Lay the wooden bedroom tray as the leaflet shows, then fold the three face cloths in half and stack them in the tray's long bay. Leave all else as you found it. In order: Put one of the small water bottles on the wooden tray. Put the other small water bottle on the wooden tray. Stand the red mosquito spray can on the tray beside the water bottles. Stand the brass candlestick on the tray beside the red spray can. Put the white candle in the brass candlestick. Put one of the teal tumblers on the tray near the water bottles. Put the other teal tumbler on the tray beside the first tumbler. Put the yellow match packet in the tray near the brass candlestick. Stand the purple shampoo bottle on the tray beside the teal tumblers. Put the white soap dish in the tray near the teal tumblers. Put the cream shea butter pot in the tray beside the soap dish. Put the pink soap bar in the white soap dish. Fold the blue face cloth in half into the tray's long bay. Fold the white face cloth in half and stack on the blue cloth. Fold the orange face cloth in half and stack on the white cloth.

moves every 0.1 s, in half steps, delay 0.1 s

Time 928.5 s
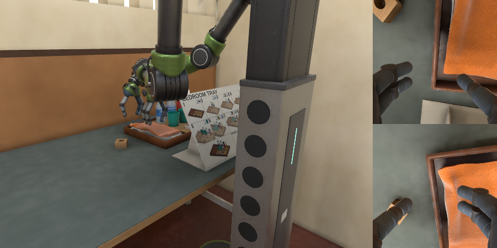C518 R433583545493600493568509573060t500461646i512538647m488538647e523514519 L466583513493600494568509573059t500539646i512462646m488462647e490528423

hold
R502498496t500496500i500504500m500504500 L500498497t500504500i500496500m500496500
R498494490t500488500i500513500m500512500 L498496490502500499500t500513500i500487500m500487500
R495486482502500499500t500480500i500520500m500520500 L491492480t500520500i500480500m500480500
R489478471t500475500i500522500m500525500 L484488467502500496500t500525500i500476500m500479500
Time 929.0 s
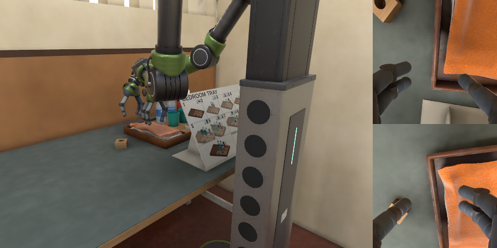C518 R432583544493600493568509573080t500451646i512548647m488548647e523514519 L466583512494600494568509573080t500549646i512452647m488452647e490528423

R483470463503498498500t500475500i500526499m500526499 L477484457502500496500t500525500i500477501m500474500
R481466455 L474482450502500496500
R479464453503498498500t500491499 L470478448505500497500i500490499
R479462453i500503500 L471478445t500503499
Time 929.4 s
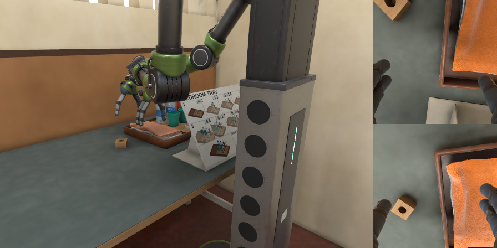C518 R430579539494600495568508573126t500427646i512573646m488573647e522514516 L462581507496600495568506573126t500573646i512429648m488427647e491529418

R479462453502498496500t500499500 L471478445505498497500i500497499
R479462453t500499500 L472480446
R479462453503498498500 L470480448503498498500
R479462453502498499500 L470480448502498496500
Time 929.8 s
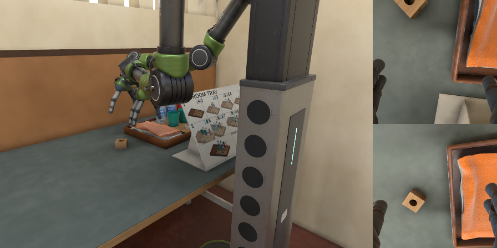C518 R426573532496600496567506574126t500425645i512574647m488574646e520514513 L458578499498600498568503574126t500575645i512426646m488426647e493529413

R479462453503498498500 L471480445502498496500
R479462453 L471478445502500496500
R479462453502498496500 L471480445503500498500
R479462453 L472480446503500498500
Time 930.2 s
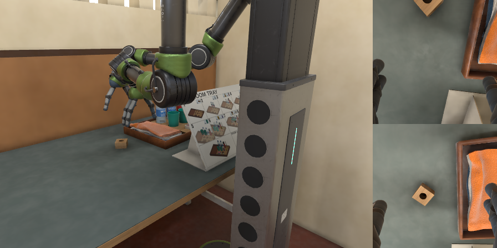C518 R423567524498600497566504575126t500425645i512574647m488574646e518513511 L452574489500600500567500574126t500575645i512426646m488426647e495529410

R479462453503498498500 L472480446503498498500
R481464452 L472478446504498495500
R481462452502498499500 L472480446
R479462453502498499500 L472478446503500498500
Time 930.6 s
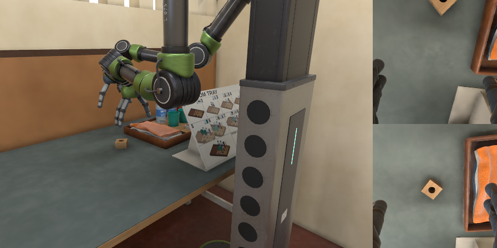C518 R420562518499600499566502575126t500425645i512574647m488574646e515512508 L448572482502600502567497574126t500575645i512426646m488426647e497529409

R481462455503498498500 L473480448503500498500
R484468460 L476482456
R488476469 L480486465
R495484482 L489492478
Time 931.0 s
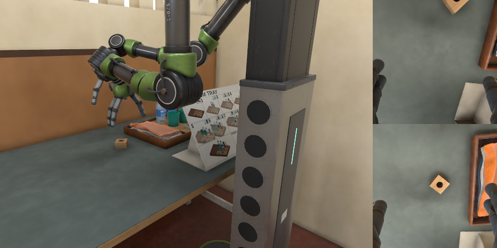C518 R416557511500600500565500576126t500425645i512574647m488574646e512510506 L444569474503600504567495574126t500575645i512426646m488426647e499529408

L496494488500500500500
hold
hold
hold
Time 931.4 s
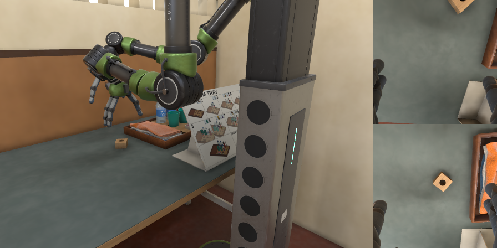C518 R416556510500600500565500576126t500425645i512574647m488574646e511509505 L443568473503600504567495574126t500575645i512426646m488426647e499529408

R502498499 L503500500
hold
hold
hold
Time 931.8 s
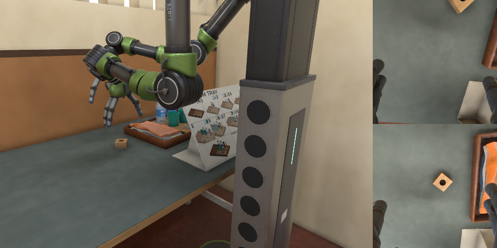C518 R415556510500600500565500576126t500425645i512574647m488574646e511509505 L443568473504600504567495574126t500575645i512426646m488426647e499529408

hold
hold
hold
hold
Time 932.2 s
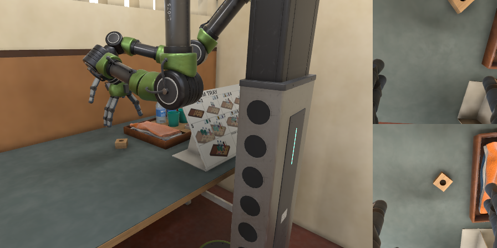C518 R415556510500600500565500576126t500425645i512574647m488574646e511509505 L443568473503600504567495574126t500575645i512426646m488426647e499529408

done
